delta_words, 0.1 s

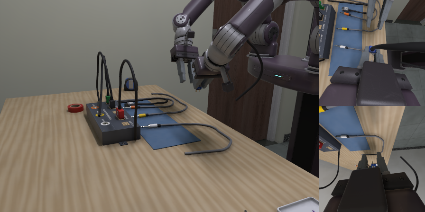R 104 214 968, 9 84 -53, 92 13 36, 30. L 133 206 867, -19 67 71, 97 0 26, 19. Camera 366, 0 31 95, 100 -1 0

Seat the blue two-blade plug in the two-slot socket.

R left 24 down 3 away 57 tipaway 15 ccw 16 tipleft 15 L left 11 up 3 near 3 tipnear 1 ccw 7 tipleft 3 close 19
